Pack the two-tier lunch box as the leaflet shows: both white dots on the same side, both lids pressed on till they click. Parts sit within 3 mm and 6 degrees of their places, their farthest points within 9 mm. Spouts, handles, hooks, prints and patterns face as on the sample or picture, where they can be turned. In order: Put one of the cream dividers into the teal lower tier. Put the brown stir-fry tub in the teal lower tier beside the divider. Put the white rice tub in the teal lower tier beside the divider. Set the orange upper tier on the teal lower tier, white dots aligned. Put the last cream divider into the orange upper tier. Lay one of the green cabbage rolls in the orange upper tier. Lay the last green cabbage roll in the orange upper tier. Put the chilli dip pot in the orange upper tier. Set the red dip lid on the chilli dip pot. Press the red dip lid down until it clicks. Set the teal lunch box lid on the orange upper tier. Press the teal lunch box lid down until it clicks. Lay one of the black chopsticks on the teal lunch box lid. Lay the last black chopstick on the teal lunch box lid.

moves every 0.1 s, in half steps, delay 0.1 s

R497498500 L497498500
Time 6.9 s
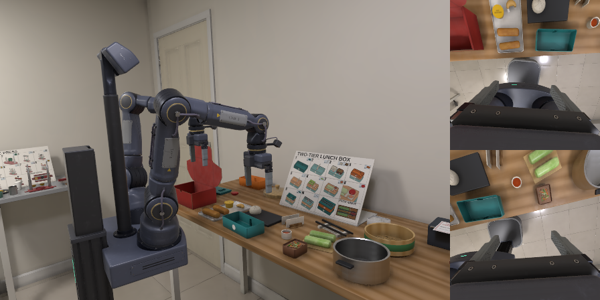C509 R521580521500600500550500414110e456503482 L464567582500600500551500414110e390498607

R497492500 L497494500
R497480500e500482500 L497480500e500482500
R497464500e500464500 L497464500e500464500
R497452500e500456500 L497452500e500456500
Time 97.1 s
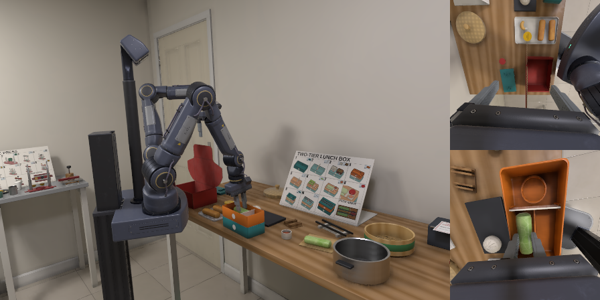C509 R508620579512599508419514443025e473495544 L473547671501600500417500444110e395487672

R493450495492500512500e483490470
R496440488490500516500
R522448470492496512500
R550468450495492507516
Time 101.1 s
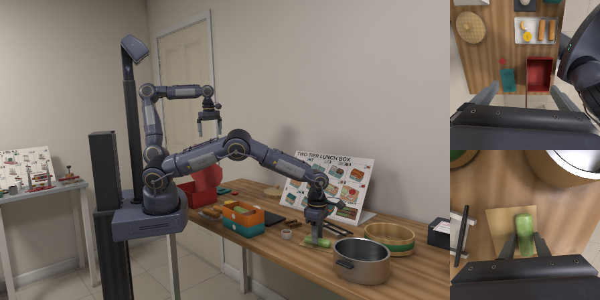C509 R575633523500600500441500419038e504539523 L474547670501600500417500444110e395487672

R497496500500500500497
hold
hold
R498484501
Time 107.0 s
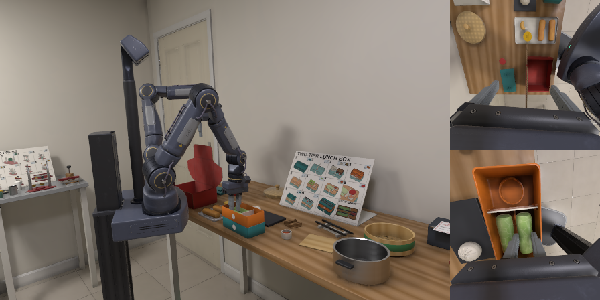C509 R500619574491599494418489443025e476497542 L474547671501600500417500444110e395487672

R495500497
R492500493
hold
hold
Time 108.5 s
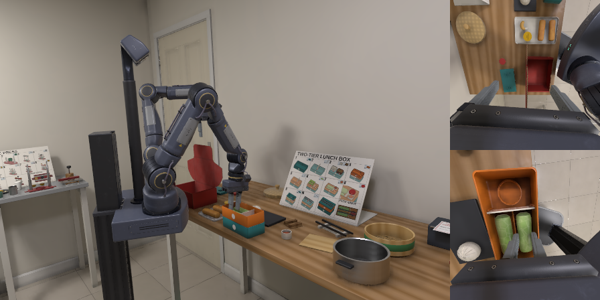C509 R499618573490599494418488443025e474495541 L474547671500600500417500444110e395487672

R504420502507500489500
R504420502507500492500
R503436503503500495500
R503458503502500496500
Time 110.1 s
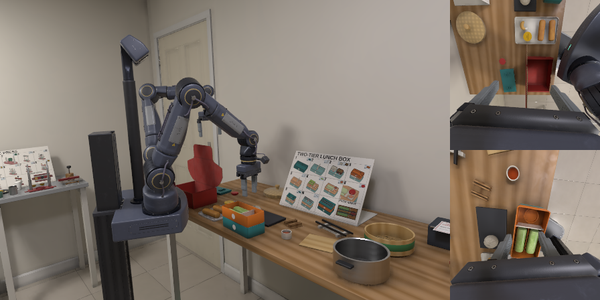C509 R518599563499600500438500421056e465492530 L474547671501600500417500444110e395487672

R569550455500464497500e561540487
R570554456500464500500e564548484
R570554456500464500500
R570552456499464498500
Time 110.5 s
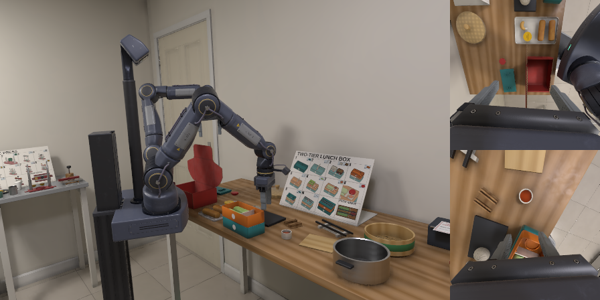C509 R534611554499600500461500408056e478501528 L474547671501600500417500444110e395487672

R563548460500466497500
R552542466500472497500
R540530473499480498500
R526518484500486500500
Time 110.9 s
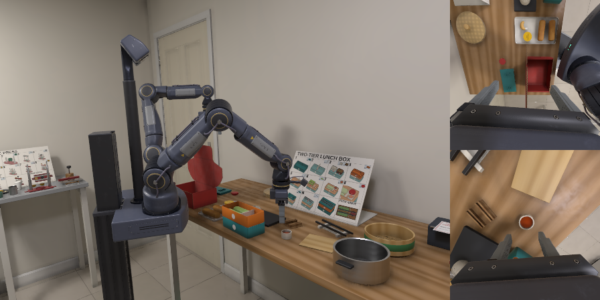C509 R547621545500600500484500401056e489512525 L474547670501600500417500444110e395487672

R512508493
hold
hold
hold
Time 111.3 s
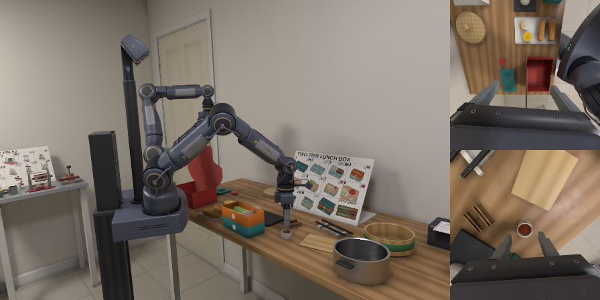C509 R550623544499600500488500401056e492516524 L474547670501600500417500444110e395487672

hold
hold
R498496501
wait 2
R497498500
hold
R497506500499498498497
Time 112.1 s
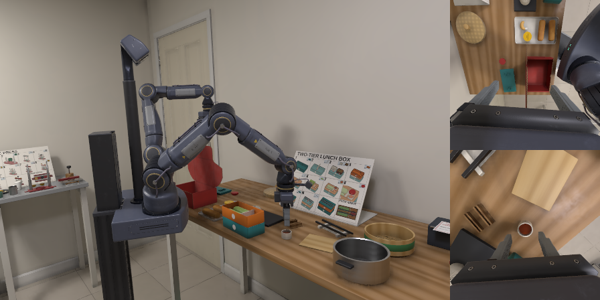C509 R550623544500600500488500401056e492516524 L474547670501600500417500444110e395487672

R497520500
R497534500
R497546500
R497544500
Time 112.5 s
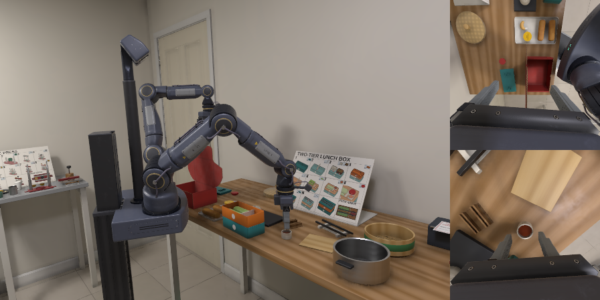C509 R550627544500600500489500401056e493518524 L474547671501600500417500444110e395487672

R497536500500500500496
R500526500
R498514501502500499497
R497504500
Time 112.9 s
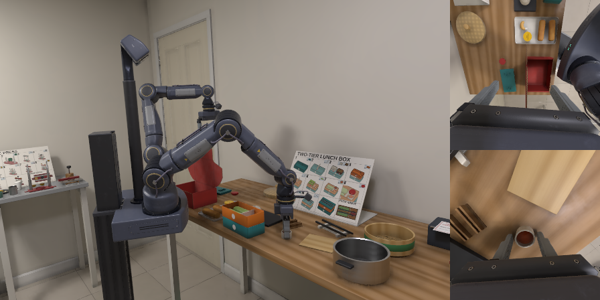C509 R550636544500600500489500401051e497522525 L474547670501600500417500444110e395487672

R497500500500500500497
hold
R500498500500500500497
hold
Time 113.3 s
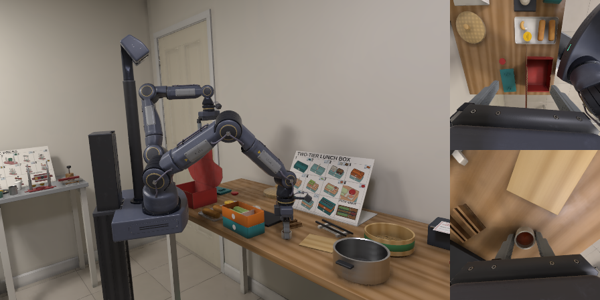C509 R550636544500600500489500401045e497523525 L474547670501600500417500444110e395487672

R497498500500500500497
hold
hold
hold
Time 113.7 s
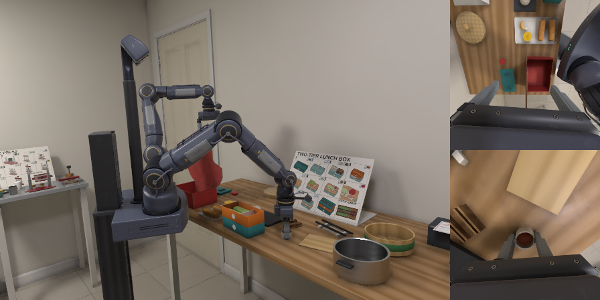C509 R550636544500600500489500401040e497523525 L474547670501600500417500444110e395487672

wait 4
R500484500 L504498505500494500460
R498468501 L510498510500488500460
R496446501500502500500 L519500518500480500460
R490430503500506500500 L528504526500474500500
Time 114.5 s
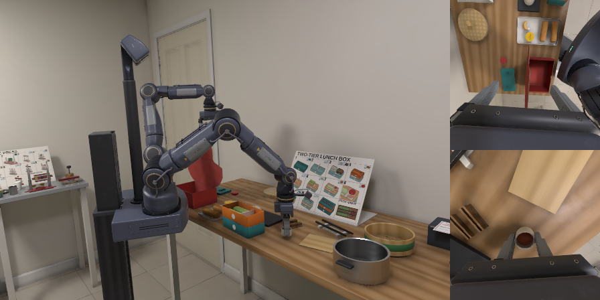C509 R550632544500600500489500401040e496521525 L476546672500600500421500439107e396487672

R476422509500516500500 L537510530500468500460
R460420514500528500500e452444500 L539518533500466500472
R450424517500534500500e447444501 L540530534500464500500
R448428519500536500500 L540546534502464499500
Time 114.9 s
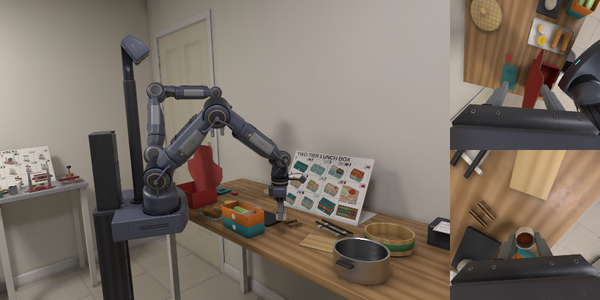C509 R544615546500600500474500403040e487510525 L484550679500600499438500421070e405486671

R448446519500538500500 L535570531502468499500
R447464520500538500500 L528590526500474500500
R447476520500536500500 L523602520500478500500
R449486520501536502500 L518602513502482499500
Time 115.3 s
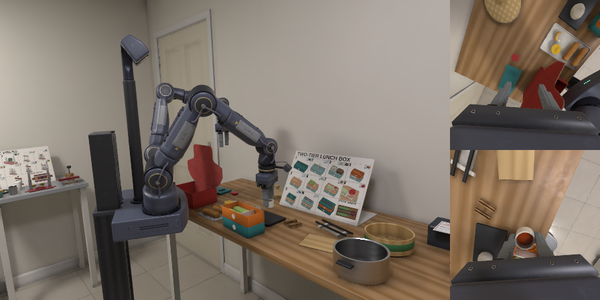C509 R533605551501600500448500415040e475499526 L492567685499600500458499409058e416487672

R447492520501538502500 L517606515502484499500
R448498519500536500500 L517604515499484498500
R451504516500534500500 L517606515499484498500e569524503
R457512514500530500500 L517602515502484499500
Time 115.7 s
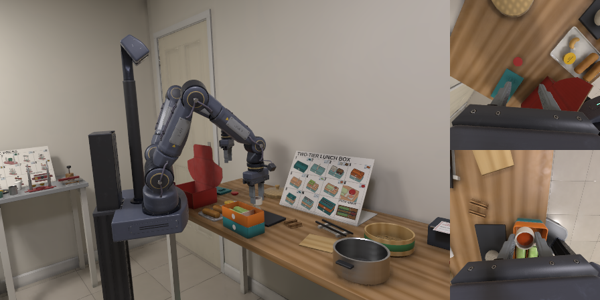C509 R522604555501600500427501432040e468494528 L496590688500600499470499405058e429491673

R469520509501520502500 L518604513502484499500
R482524507501512502500 L517604515500482500500
R493516503 L517592515500484500500
R496506501 L514582512500488497500
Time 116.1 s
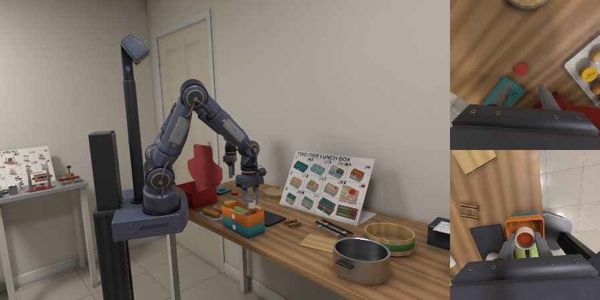C509 R516608557500600501418500443040e468493529 L501613692499600500482500402058e445499675

L509560508500490497500
L504538505
L503518503500496500500
hold
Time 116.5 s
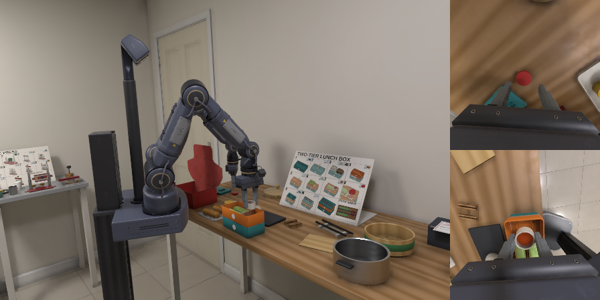C509 R516608557500600501418500443040e468494530 L503625693500600500488500401058e454507677

hold
hold
hold
R499510498
R499522498
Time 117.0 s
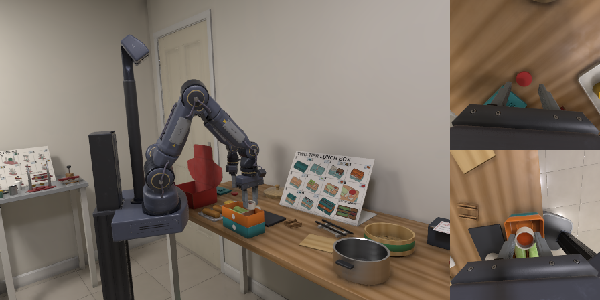C509 R516609557500600501418500443040e468494530 L503625694500600500489500401058e455507678

R499530498499502498500
R497534500
R497534500500500500500
R497534500
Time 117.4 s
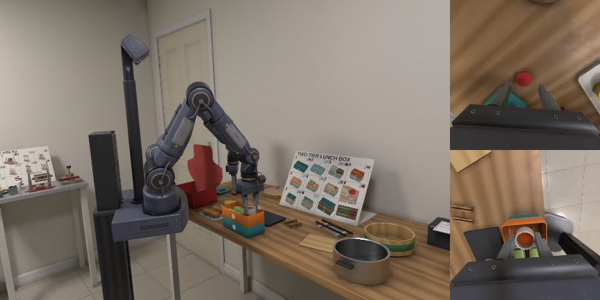C509 R516616557501600500417500444040e472496532 L503625694500600500489500401058e455507678

R499530498
R499524498
R497518500
R497514500
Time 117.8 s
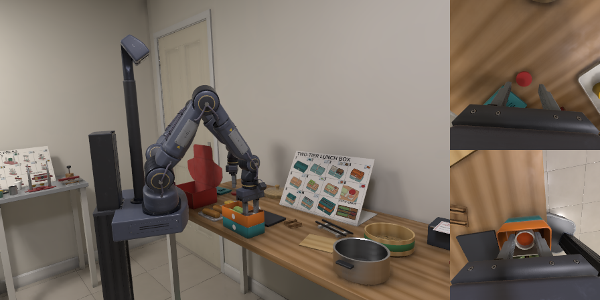C509 R516622557500600500417500444040e477499533 L503625694500600500489500401058e455507678

hold
hold
hold
R499500498500500500508
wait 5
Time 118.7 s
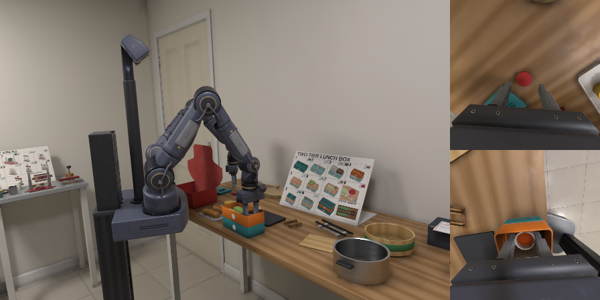C509 R516624557500600500417500443040e479500534 L503625694500600500489500401058e455507678

hold
hold
R498490501 L497504500500500500497
R498476501 L497516500500500500496
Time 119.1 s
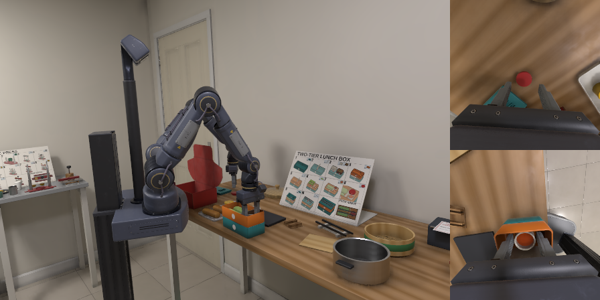C509 R516624557500600500417500444048e479500534 L503625694500600500489500401058e455507678

R497460500 L498530501
R497446500 L498542501
R494436492 L498540501502500499497
R488430479 L498534501
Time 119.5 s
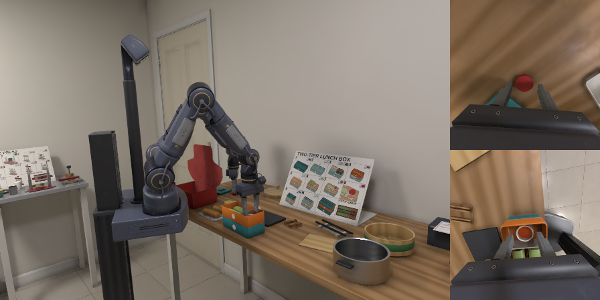C509 R516614557500600500418500443048e473496532 L503633694500600500489500401051e458511679

R475438456 L497524500500500500497
R458464429 L497512500
R449480410 L499504498500500500497
R448484406
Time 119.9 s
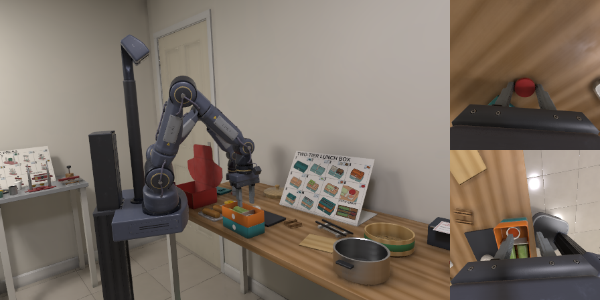C509 R510603545500600500418500443048e459490525 L503638694500600500489500401045e461514680

R446484405 L500498500502500499497
R448484406
R448484406 L497500500500500500497
R445484406
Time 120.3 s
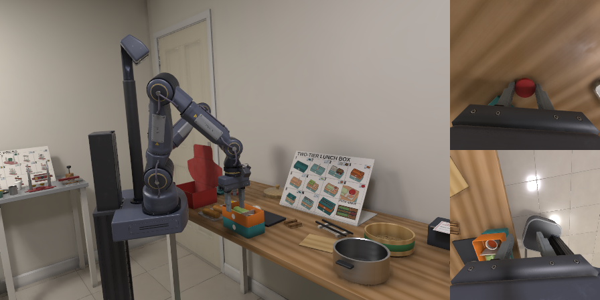C509 R499600524500600501418501443048e443488518 L503638694500600500489500401042e461514679

R448486413
R455486421 L497500500500502500496
R464488436 L498500501500502500508
R474490454
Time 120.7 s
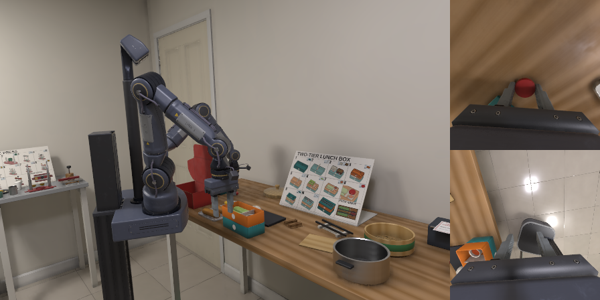C509 R488597506500600501418501443048e431486518 L503638694500600500488500401042e461515679

R483494473
hold
hold
hold
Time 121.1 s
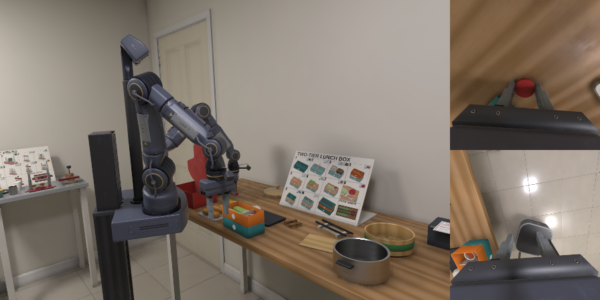C509 R485596501500600500417500444048e429486518 L503638694500600500488500401042e461515680

hold
hold
L499484498
L499468498
L499448496
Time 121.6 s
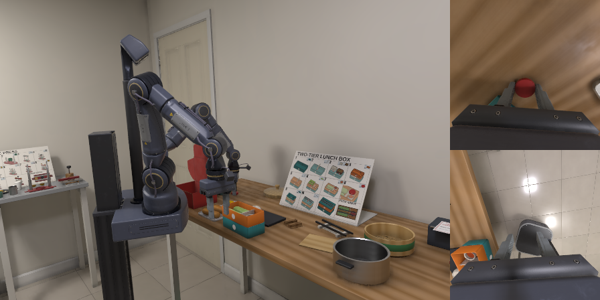C509 R486596501500600500418500443048e429486518 L503636694500600500488500401042e460514679

L503434485500502500500
L518438455500508500500
L531450424500512500500
L539458407500516500500
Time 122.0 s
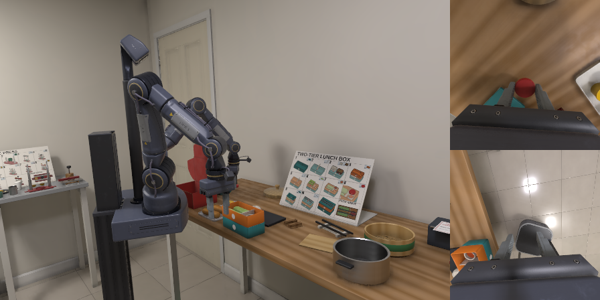C509 R485596501500600500418500443048e429486518 L505624690500600500486500401042e455507675

L540462403500516500500
L539464402500516500500
L539464402500516500500
L542464402499518498500
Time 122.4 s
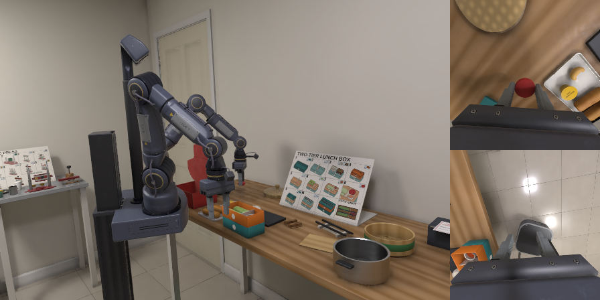C509 R486596501500600500418500443048e429486518 L514616669500600501474501403042e457503665

L540464403499518498500
L537464406500516500500
L536464404500516500500
L535468403498516501500
